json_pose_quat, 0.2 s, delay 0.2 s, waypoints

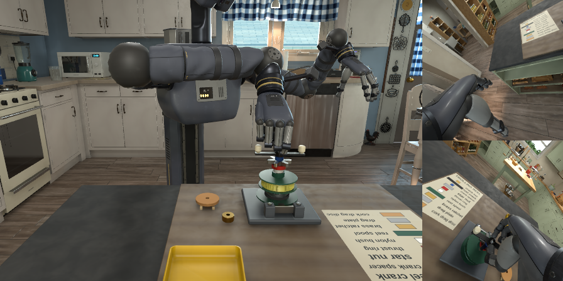R 552 -83 136, 0 0 -100, 86 -51 0, 8, tips 18 29 107, 18 61 109, 6 43 74, -10 40 66, -21 39 60. L 378 425 212, 0 0 -100, -100 0 0, 96, tips 15 12 123, 21 -106 124, 4 -106 125, -13 -107 122, -28 -104 102. Base. Camera 989 -514 344, -83 49 -28, 51 86 0
{"right": {"position": [0.552, -0.083, 0.136], "rotation": [0.002, -0.869, -0.495, -0.001], "gripper": 0.008, "thumb": [0.018, 0.029, 0.107], "index": [0.018, 0.061, 0.109], "middle": [0.006, 0.043, 0.074], "ring": [-0.010, 0.040, 0.066], "little": [-0.021, 0.039, 0.060]}, "left": {"position": [0.378, 0.425, 0.212], "rotation": [0.000, 0.707, -0.707, 0.000], "gripper": 0.096, "thumb": [0.015, 0.012, 0.123], "index": [0.021, -0.106, 0.124], "middle": [0.004, -0.106, 0.125], "ring": [-0.013, -0.107, 0.122], "little": [-0.028, -0.104, 0.102]}, "base": [0.000, 0.000, 0.000]}

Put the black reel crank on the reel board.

{"right": {"position": [0.551, -0.083, 0.149], "gripper": 0.000, "thumb": [0.018, 0.036, 0.104], "index": [0.019, 0.054, 0.104], "middle": [0.006, 0.043, 0.069], "ring": [-0.010, 0.040, 0.061], "little": [-0.020, 0.039, 0.055]}, "left": {"position": [0.378, 0.426, 0.211]}, "base": [0.000, 0.000, 0.001]}
